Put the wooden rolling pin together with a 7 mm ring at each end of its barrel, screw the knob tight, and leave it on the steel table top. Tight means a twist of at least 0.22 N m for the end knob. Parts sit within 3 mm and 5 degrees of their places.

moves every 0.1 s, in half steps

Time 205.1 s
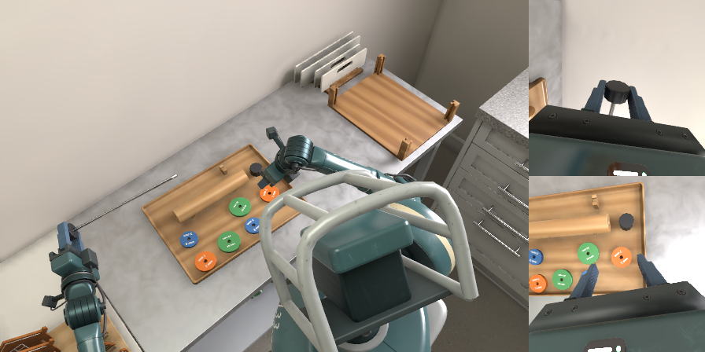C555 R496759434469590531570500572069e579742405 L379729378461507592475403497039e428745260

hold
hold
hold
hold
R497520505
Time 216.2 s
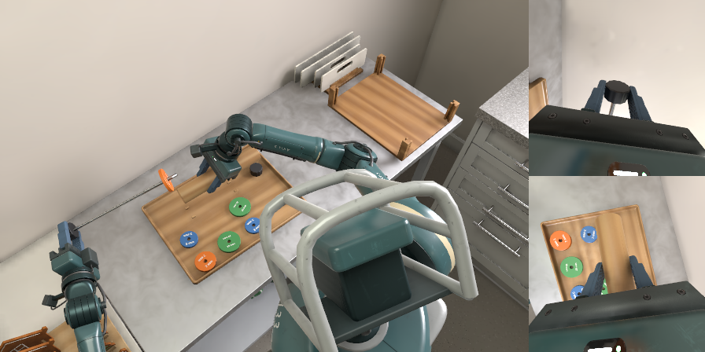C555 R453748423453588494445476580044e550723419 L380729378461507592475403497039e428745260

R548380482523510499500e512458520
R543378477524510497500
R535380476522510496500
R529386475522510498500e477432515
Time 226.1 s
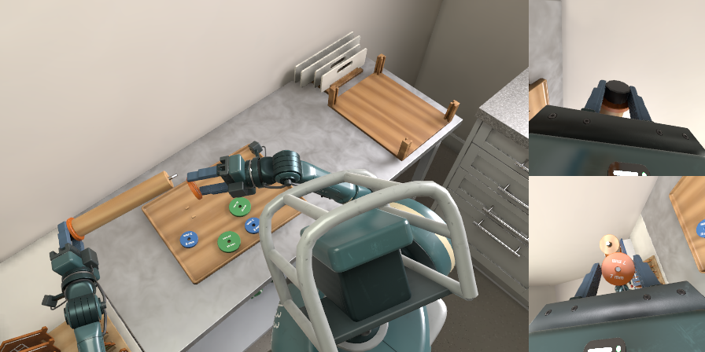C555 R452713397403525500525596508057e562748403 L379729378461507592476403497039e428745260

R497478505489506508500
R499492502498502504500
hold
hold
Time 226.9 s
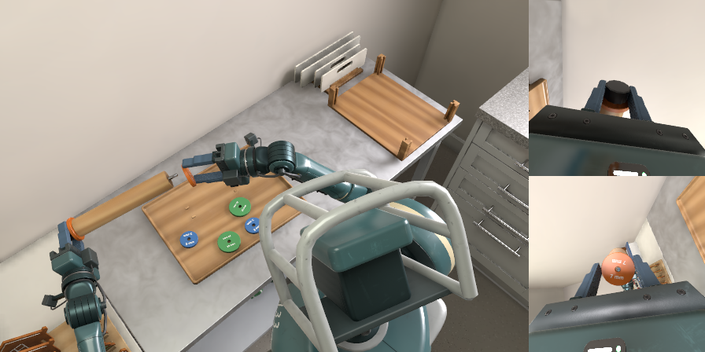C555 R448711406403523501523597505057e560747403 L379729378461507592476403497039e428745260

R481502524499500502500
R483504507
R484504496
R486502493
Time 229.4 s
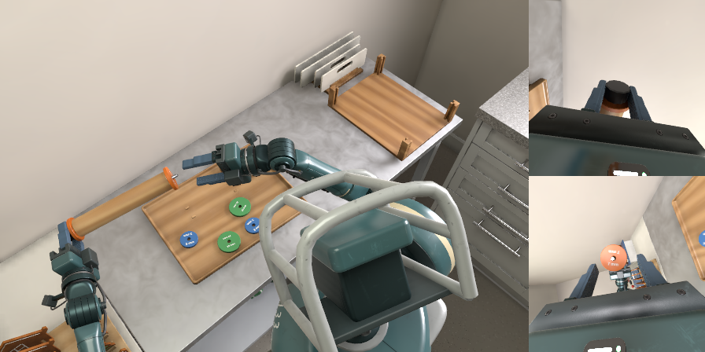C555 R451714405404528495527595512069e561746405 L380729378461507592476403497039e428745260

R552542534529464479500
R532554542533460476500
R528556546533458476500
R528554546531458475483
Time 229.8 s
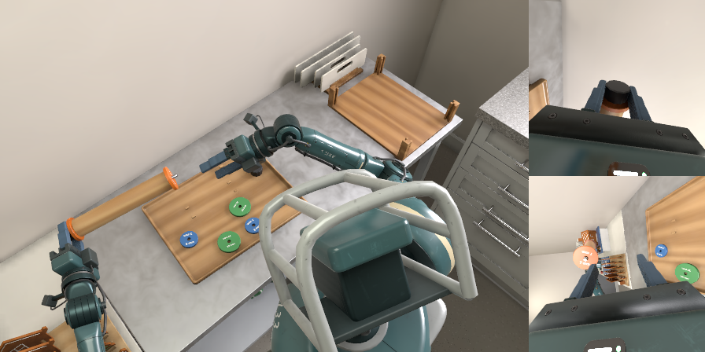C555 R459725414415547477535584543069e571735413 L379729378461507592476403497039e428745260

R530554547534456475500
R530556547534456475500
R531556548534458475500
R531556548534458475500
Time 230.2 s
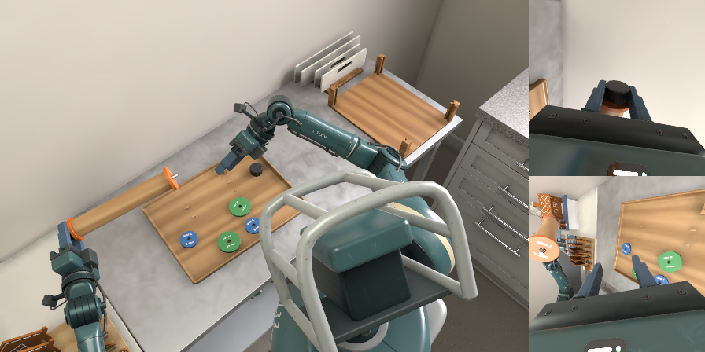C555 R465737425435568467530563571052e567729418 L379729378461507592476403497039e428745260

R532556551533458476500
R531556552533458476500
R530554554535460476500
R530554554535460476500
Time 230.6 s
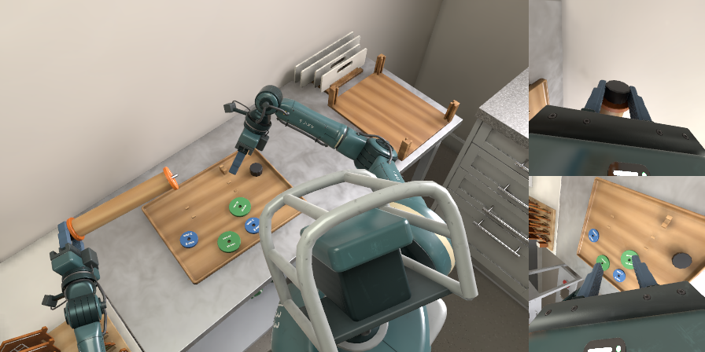C555 R472749436459586470515539591052e561723421 L380729378461507592476403497039e428745260

R532554555534458475500
R532552555533458476500
R531550557533458476500
R530550556533460476500
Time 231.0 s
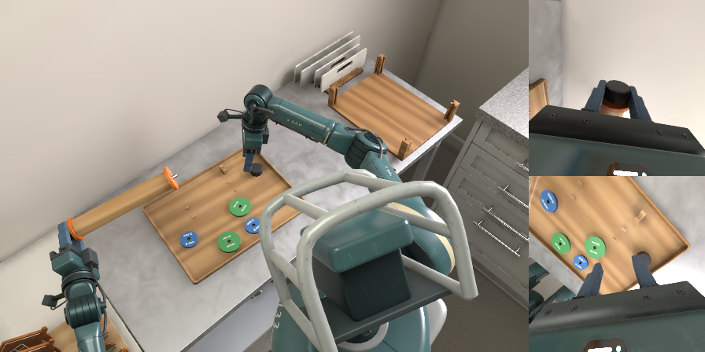C555 R479761448484597483489516598052e554719422 L380729378461507592476403497039e428745260

R528548555533462476500
R525540547528466481500
R518528534521474486500
R511516522512486490500
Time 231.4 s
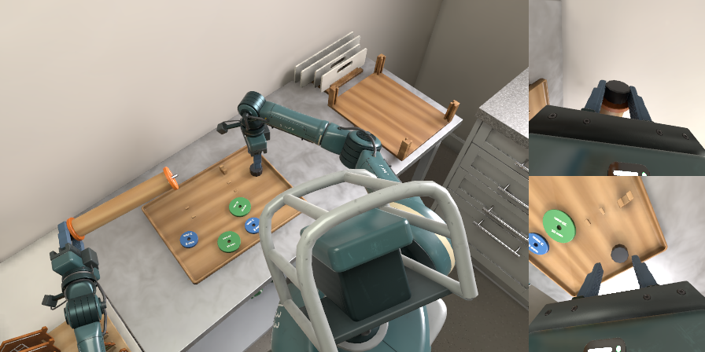C555 R484768457499600499469501595052e551717422 L380729378461507592476403497039e428745260

hold
hold
hold
hold
R502526501
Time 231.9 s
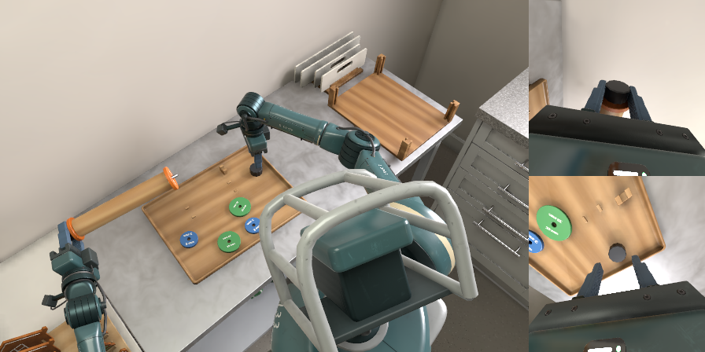C555 R484769458500600500468500595052e550717422 L380729378461507592476403497039e428745260

R502552501502500501500
R502560501
R502552501
R501540498
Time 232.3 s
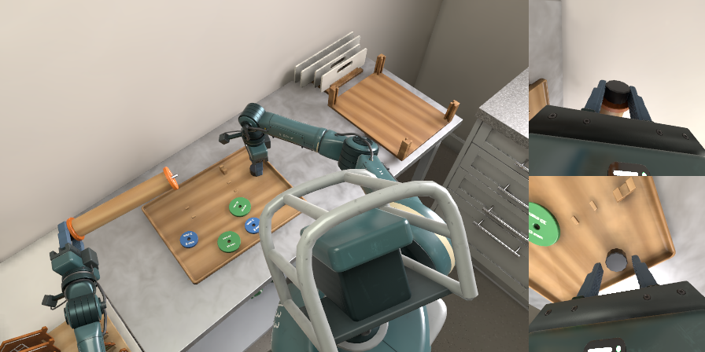C555 R484780458500600500468500595052e550721420 L379729378461507592476403497039e428745260

R500526500499500502475
R500514500
R500506500
hold
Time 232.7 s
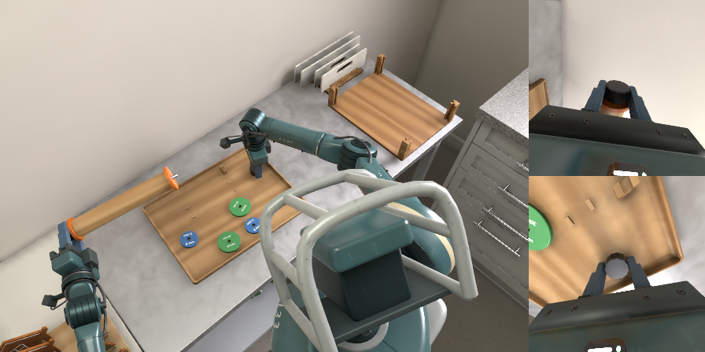C555 R484784458499600500468500595039e549722420 L380729378461507592476403497039e428745260

hold
hold
hold
R500480500
R501456498
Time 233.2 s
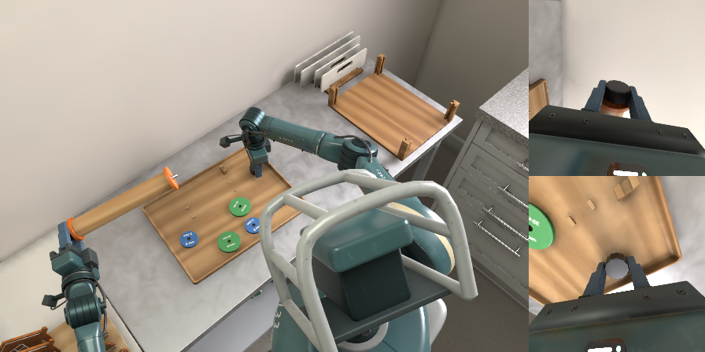C555 R484781458499600500468500595039e549722420 L379729378461507592476403497039e428745260

R495428493500496509500
R486412479500490518500
R477408461499484533500e554494508
R470414446496480547500
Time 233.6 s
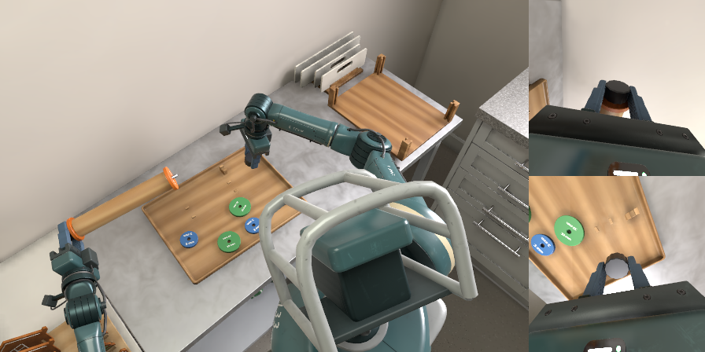C555 R480763452481598499461493592039e557718422 L379729378461507592476403497039e428745260

R465418437495476554500
R463418436495474554500
R462416435495474554500
R462414435496476556500
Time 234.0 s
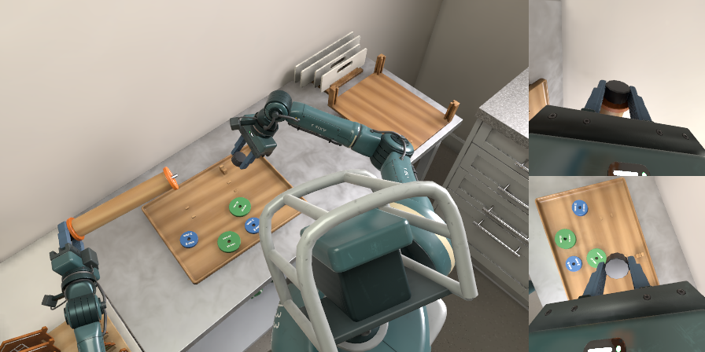C555 R472745438445583490450478584039e570720422 L379729378461507592476403497039e428745260

R461414432496476556500
R462412431496474556500
R461412432496474555500
R461412432495476554500
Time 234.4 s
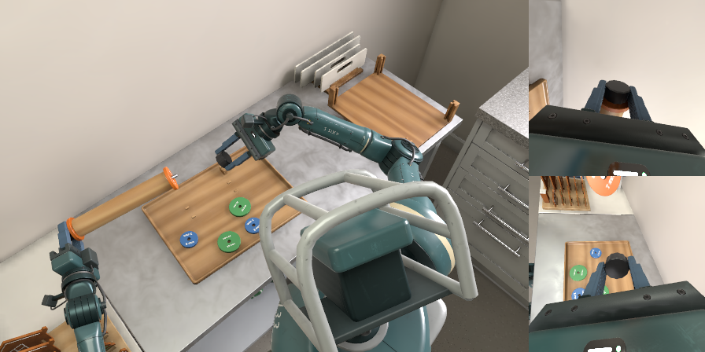C555 R464726424420555475448458575039e576723419 L379729378461507592476403497039e428745260

R463414433495476554500
R465418437497478550500
R474436450498482539500
R484456467498488526500
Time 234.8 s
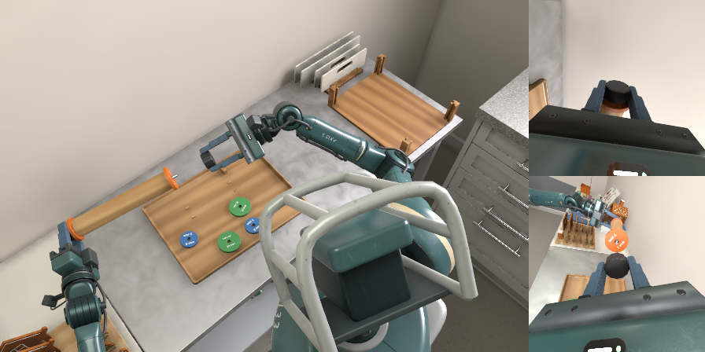C555 R457711412411526462454444569039e572730416 L379729378461507592476403497039e428745260

R493478483498494512500
hold
hold
hold
R480506490
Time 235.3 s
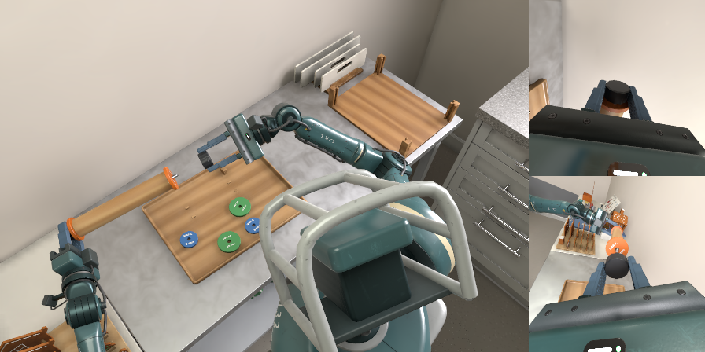C555 R457709411411523460455442568039e570731416 L380729378461507592476403497039e428745260

R462510482
R449514480
R451514481499500502500
R464510483
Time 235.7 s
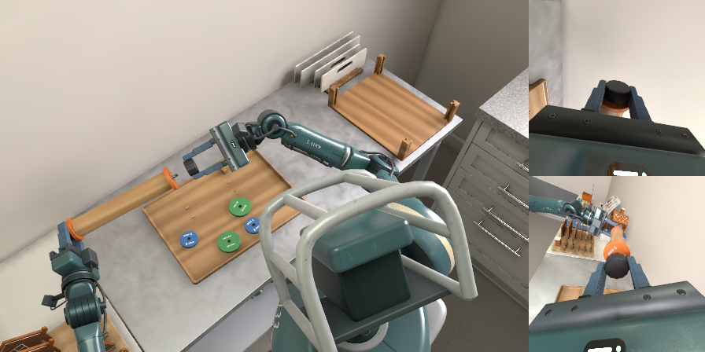C555 R447712407411522460455443568039e562733415 L379729378461507592476403497039e428745260

R477506488
R486504493
R488502496
R488502494
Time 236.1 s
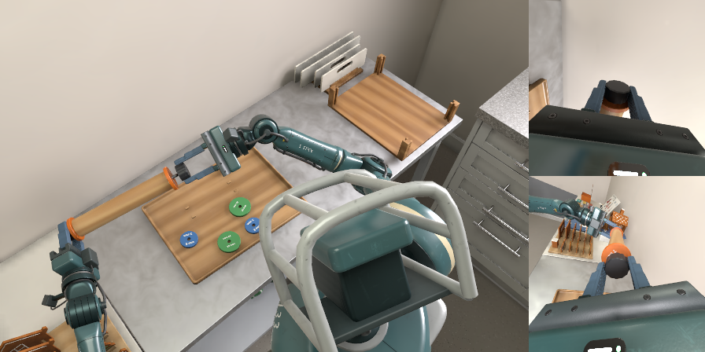C555 R443713405411522460455442568039e558734415 L380729378461507592476403497039e428745260

R488502494
R488502494
R489502494
hold
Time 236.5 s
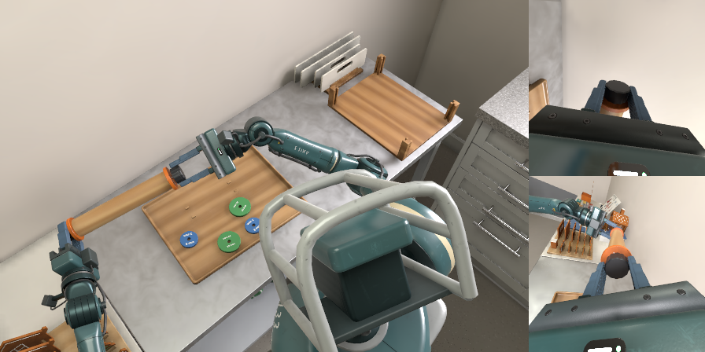C555 R440714404411522460455443568039e556734414 L379729378460507592476403497039e428745260

hold
R498500499
hold
R498500499495502497500
R498500499462510482500
R498500499425520466500
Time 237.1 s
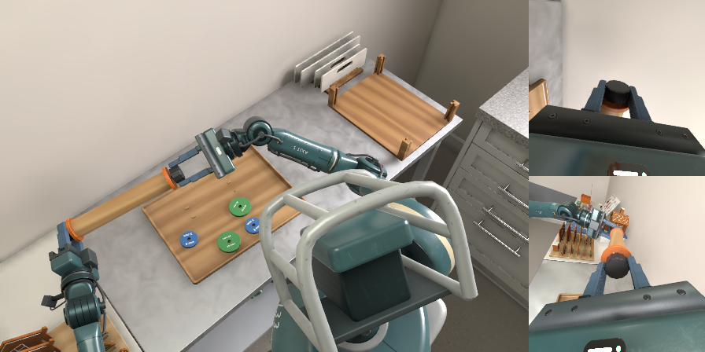C555 R440714404411523459454453575039e556734415 L379729378460507592476403497039e428745260

R499500497405526457500e501500498
R499500497401526455500
R499500497401526455500
R498500499403526456500
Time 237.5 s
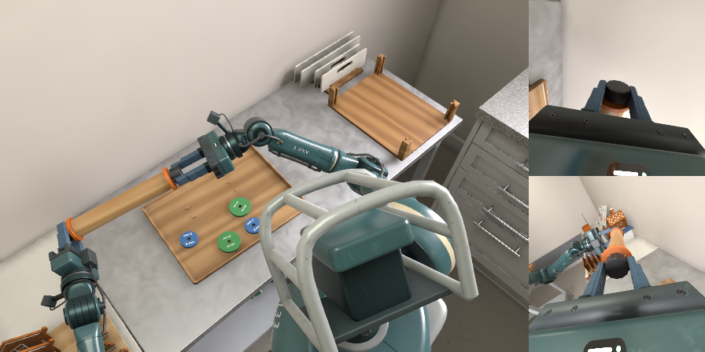C555 R440714403411522460466528590039e556733415 L379729378460507592476403497039e428744260

R498500499403526456500
R498500499401526455500
R498500499401526455500
R499500497402528454500
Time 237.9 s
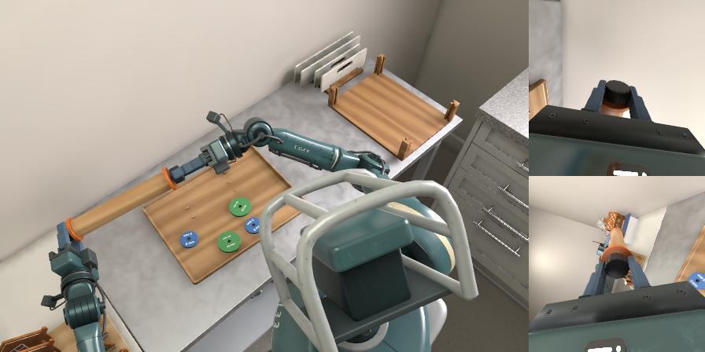C555 R440714404411522460499587550039e557731416 L379729378460507592476403497039e428744260

R499498497402528454500
R498500499403526456500
R498500499403526456500e499498502
R498500499402526454500
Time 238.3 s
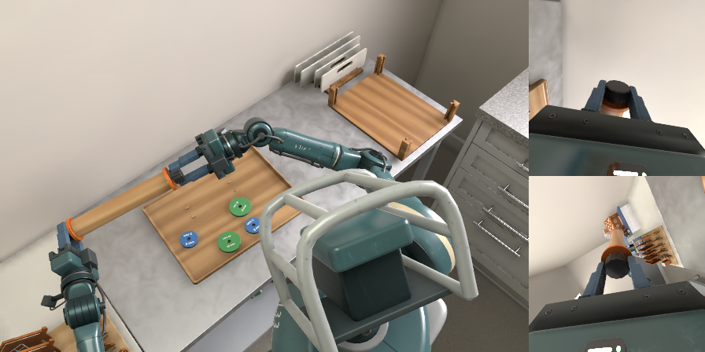C555 R440714403411523460533592479039e558730417 L379729378460507592476403497039e428744260

R498500499402526454500
R498500499401526455500
R498500499404526455500
R498500499402526454500
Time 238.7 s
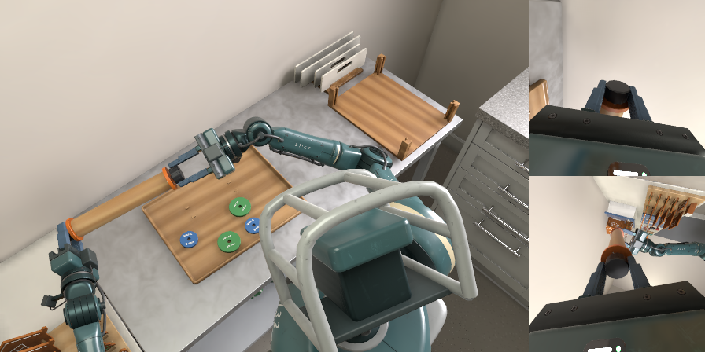C555 R440713403411523460546541421039e559728418 L379729378460507592476403497039e428744260

R498500499402526454500
R500500500417524461511
R501500498488504494500
R501502498562484528500
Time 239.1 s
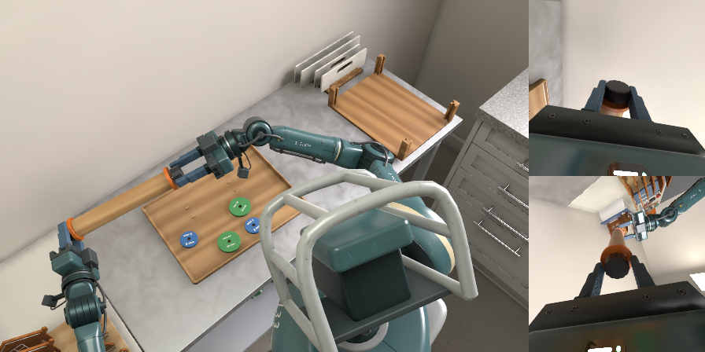C555 R440713403411523460539491408050e559726419 L380729378461507592476403497039e428745260

R500502500598474546500
R501500498605474550500
R501500498607474549500
R502498501607472549500
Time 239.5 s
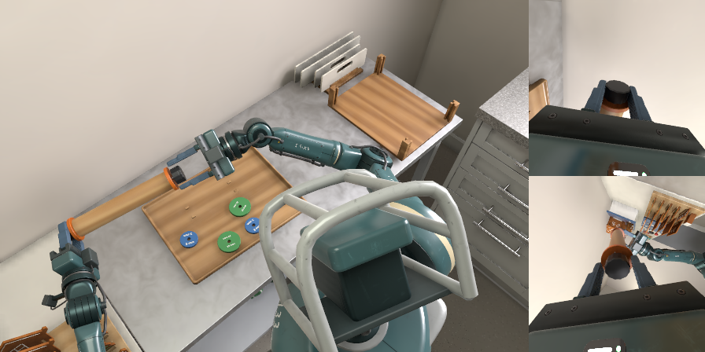C555 R440714403411523461543567440050e559728418 L380729378461507592476403497039e428744260

R500500500607472549500
R500500500607472549500
R501498498607472549500
R503500499606472548500
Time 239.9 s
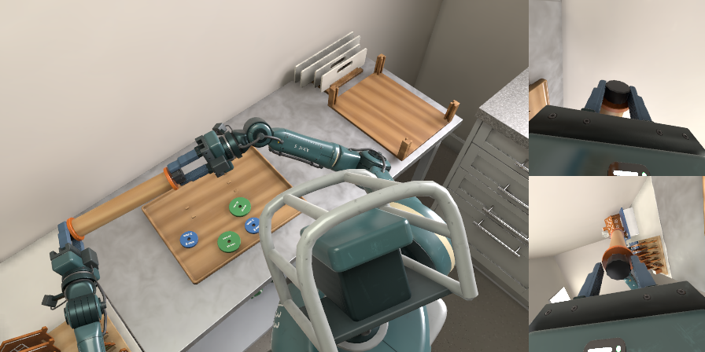C555 R440713403411523461517597517050e558730417 L379729378461507592476403497039e428744260

R503500499606472548500
R500500500607472551500
R500500500607472551500
R500500500606472548500
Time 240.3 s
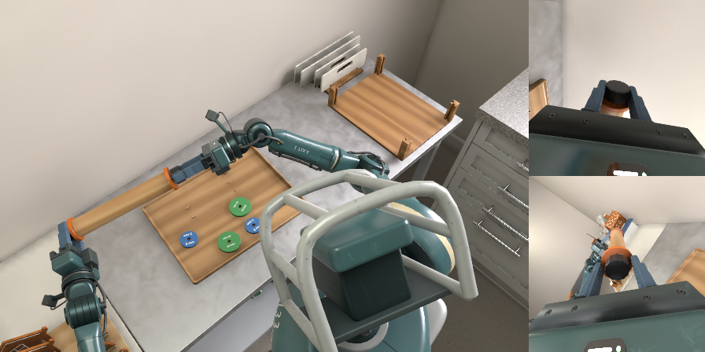C555 R440714403411522460477554581050e557732415 L379729378461507592476403497039e428744260

R500500500607472549500
R500500500607472549500
R502500501606472548500
R502498501607472551500
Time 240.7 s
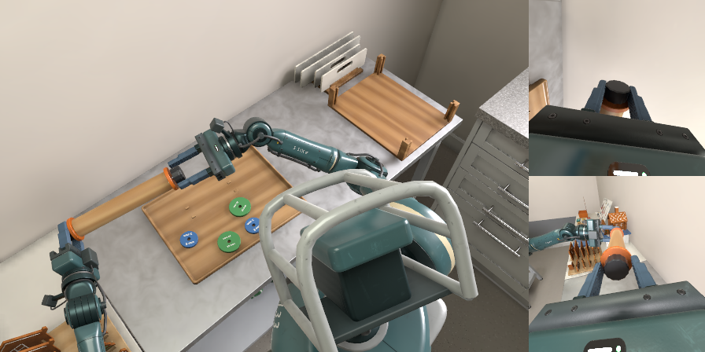C555 R440714403411523460454471584050e556733415 L379729378461507592476403497039e428744260

R500500500605472550500
R501500498606472548500
R500498500607472549500
R500498500607472549500
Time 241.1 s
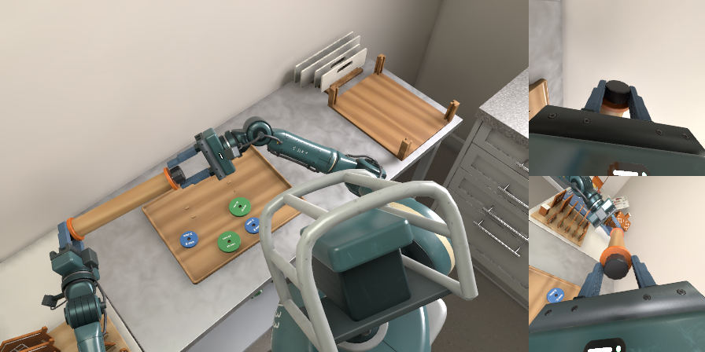C555 R440714403411523459465409524050e555734414 L379729378461507592476403497039e428744260

R500500500607472549500
R501500498599474547500
R501500498563484531500
hold
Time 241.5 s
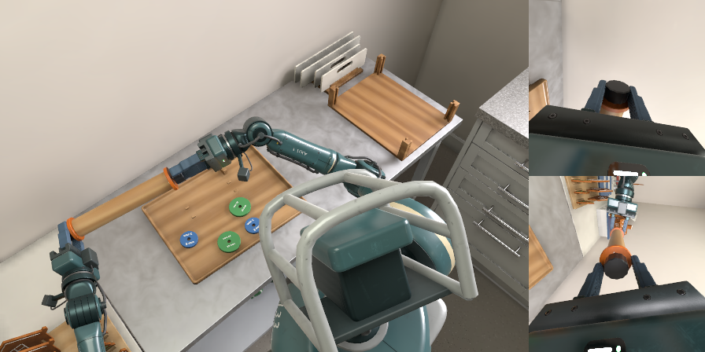C555 R440714403411523460496410457050e555735413 L380729378461507592476403497039e428744260

hold
R502500501500500500500
hold
hold
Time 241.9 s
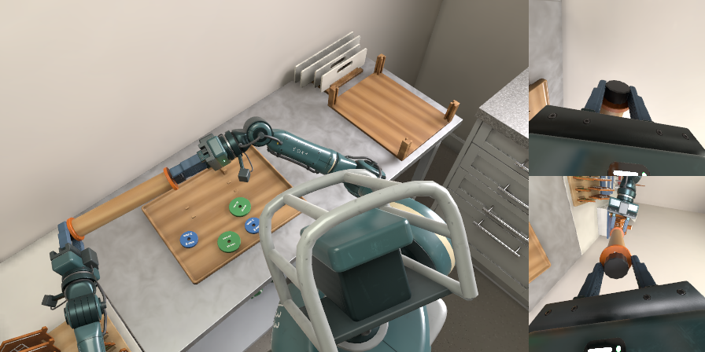C555 R440714404411523460497410456050e555735413 L380729378461507592476403497039e428744260

R500500500456512480479
R500502500411522458500e498502499
R500502500394526452500
R501502498394528452500
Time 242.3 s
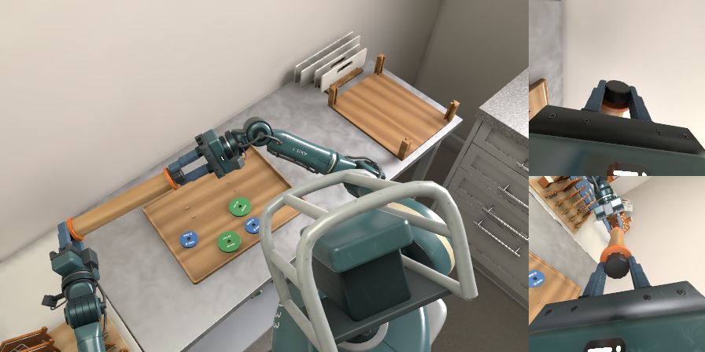C555 R440714404411523460468407517039e555735413 L379729378461507592476403497039e428745260

R501500498393528451500
R501500498393528451500
R501500498393528451500
R501500498393528451500
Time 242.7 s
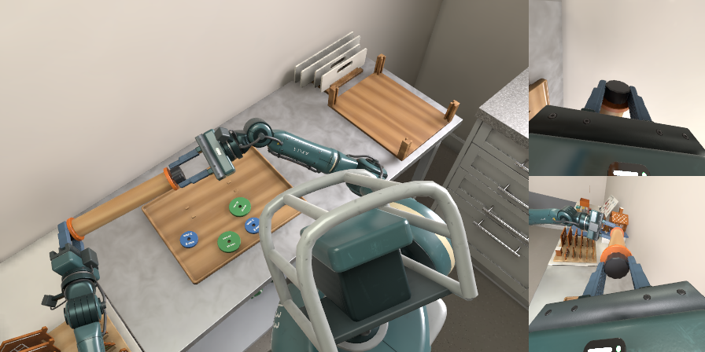C555 R440714403411522460454464581039e556734414 L379729378461507592476403497039e428744260

R501500498394528452500
R501500498393528451500e502498501
R501498498393528449500
R501498498395528450500
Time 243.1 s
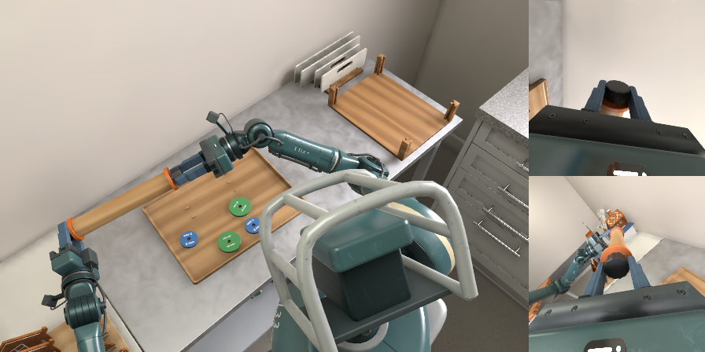C555 R440714403411522460474548584039e557733415 L380729378461507592476403497039e428744260

R501498498395528450500
R500500500393528451500
R500500500393530449500
R500498500393528449500
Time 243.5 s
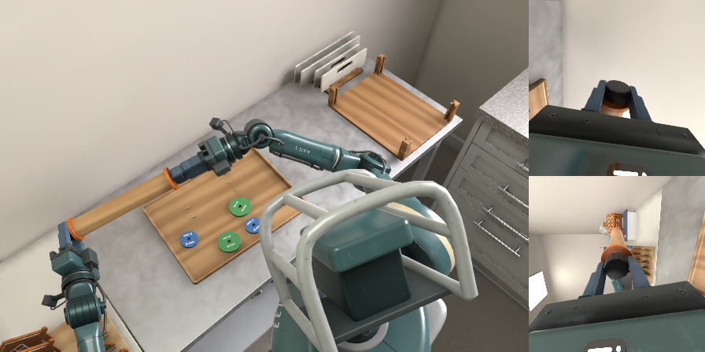C555 R440714403411522460513596524039e558731416 L380729378461507592476403497039e428744260

R500498500393528449500e500494504
R500500500393528449500
R500500500395528450500
R500498500395528450500
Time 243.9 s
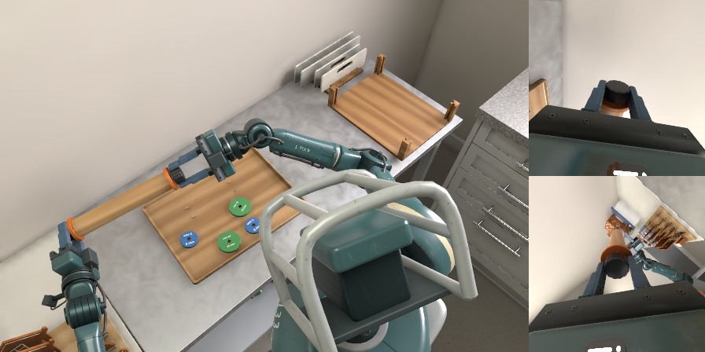C555 R440714403411522461542573446039e558730417 L380729378461507592476403497039e428745260

R500500500393528449500
R500500500392528448500
R500500500393528449500
R500500500408524456511
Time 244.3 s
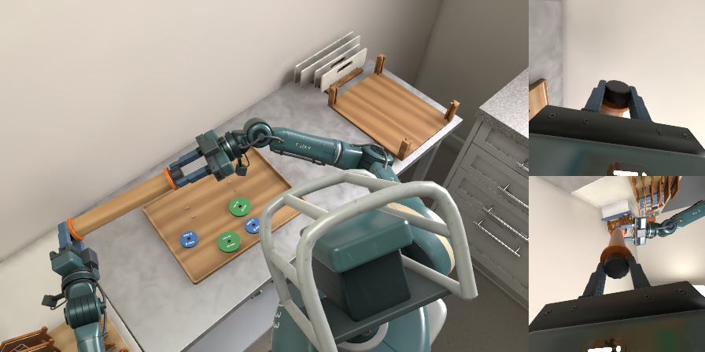C555 R440713403411523461539496408039e559727419 L380729378461507592476403497039e428745260

R500500500482504491500
R501500498560484527500
R501500498599474545500
R501500498606472548500
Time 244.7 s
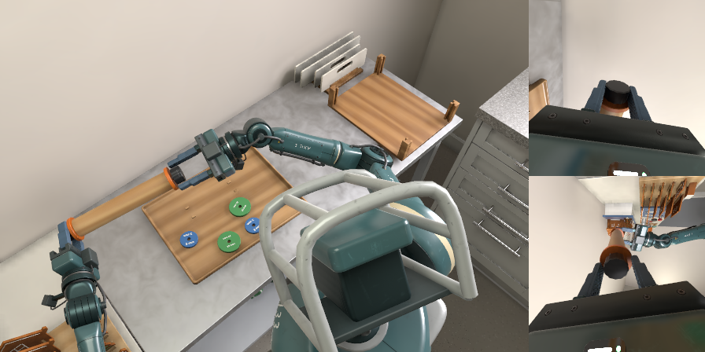C555 R440714403411523461546540421050e559728418 L380729378461507592476403497039e428745260

R503500499607472549500
R503500499607472549500
R501500498607472549500
R501500498607472551500
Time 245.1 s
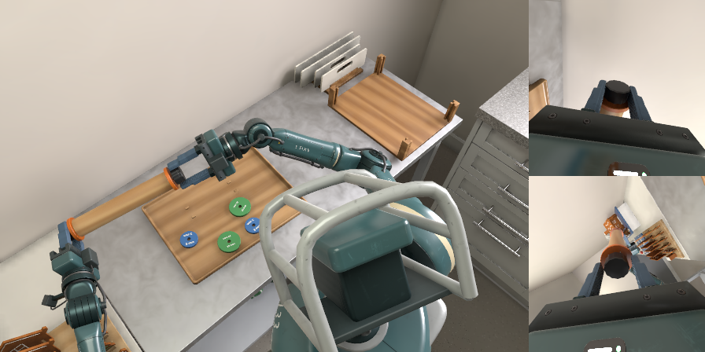C555 R440714403411523461530594487050e558730417 L380729378461507592476403497039e428745260

R501502498607472551500
R502502501606474548500
R502500501607474549500
R502500501607472549500
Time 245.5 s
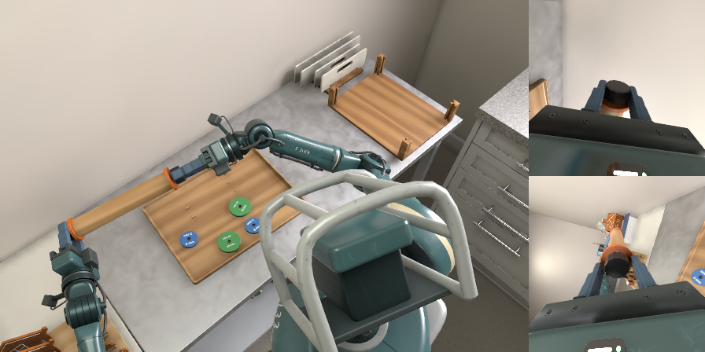C555 R440714403411522461492577563050e558732416 L380729378461507592476403497039e428745260

R500502500607472549500
R500500500606472548500
R500500500607472549500
R502500501606472548500
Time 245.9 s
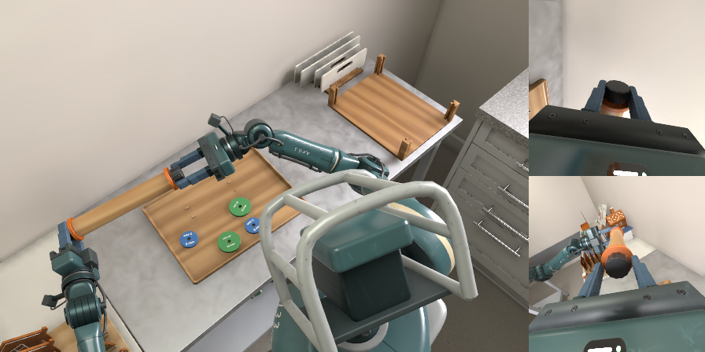C555 R440714403411522460460502592050e557733415 L379729378461507592476403497039e428745260

R501500503606472548500
R499498502607472551500
R500498500607472551500
R500498500607472549500
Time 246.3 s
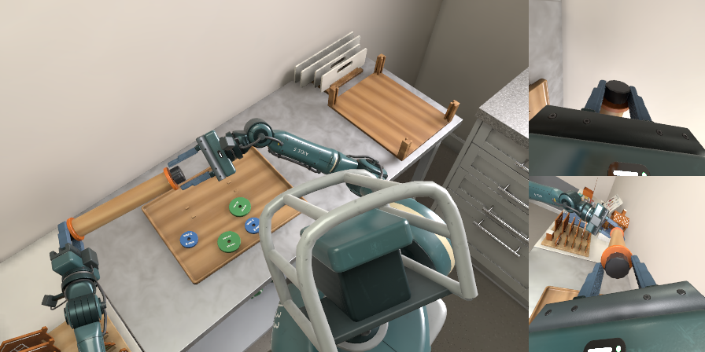C555 R440714403411522460458426552050e556734414 L379729378461507592476403497039e428745260

R500498500607472549500
R500498500606472548500
R500500500607472549500
R501498498600474545500
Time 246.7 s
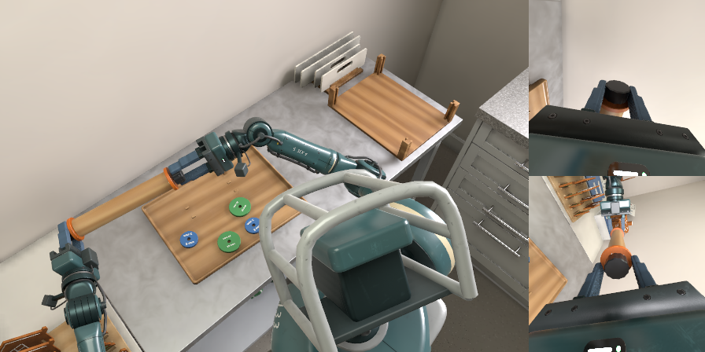C555 R440714403411523460487404474050e555735414 L379729378461507592476403497039e428745260

R503500499562484528500
R503498499524494510500
R500500500
hold
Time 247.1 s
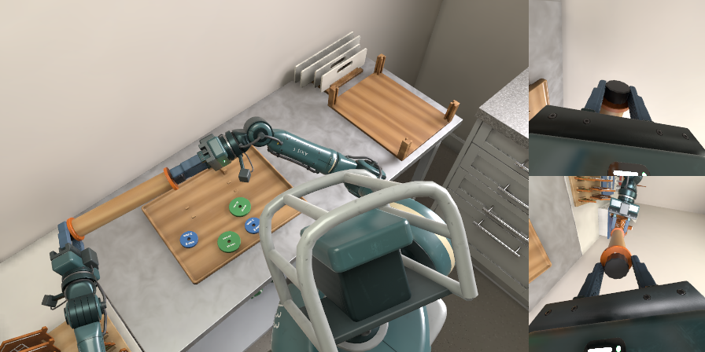C555 R440714403411524460496411455050e555735414 L380729378461507592476403497039e428745260

R500500500492502498479
R500500500456512481500e498504495
R501500498417522461500
R501500498396526453500
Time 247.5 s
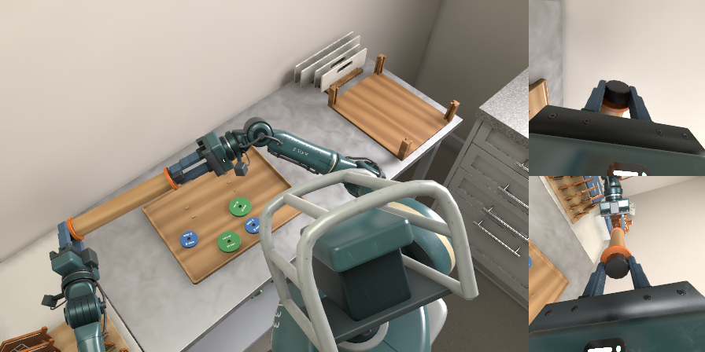C555 R440714403411523460476403496039e555735413 L380729378461507592476403497039e428744260

R500500500393528451500
R500500500393528451500
R500500500393528451500
R500500500393528451500
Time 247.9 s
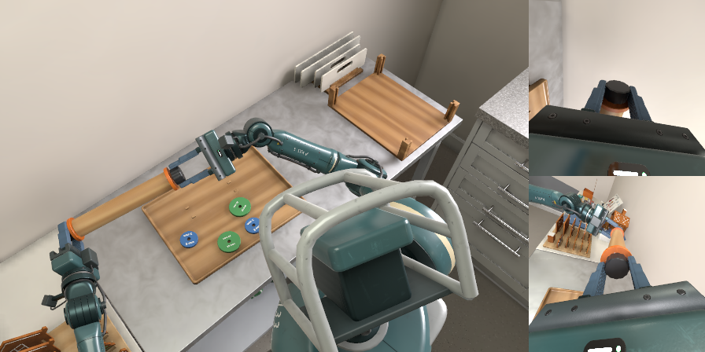C555 R440714403411522459454444569039e556734414 L379729378461507592476403497039e428744260

R500500500393528451500
R500500500394528452500
R500500500393528449500e504498502
R500498500393528449500
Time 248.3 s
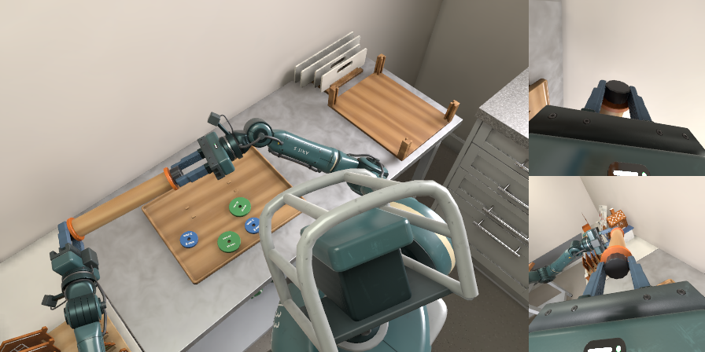C555 R440714403411522459466528590039e556733414 L379729378461507592476403497039e428744260

R500500500395530450500
R500500500395530450500
R500500500393530449500
R500500500393528449500
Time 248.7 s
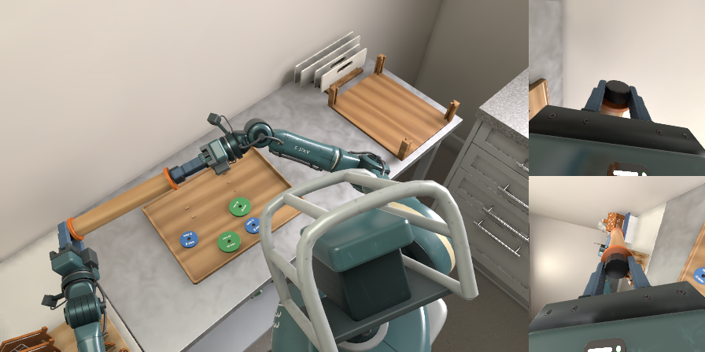C555 R440714403411522460503590543039e557732415 L379729378461507592476403497039e428744260

R500502500393528449500
R500500500393528449500
R500500500393528449500
R500500500393528449500e502492505
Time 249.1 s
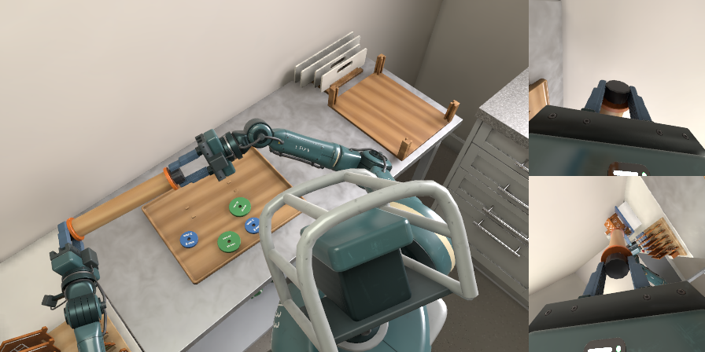C555 R440714403411522461537586464039e558730417 L379729378461507592476403497039e428744260

R501502498395528450500
R501502498393528449500
R501500498393528449500
R500500500393526449500
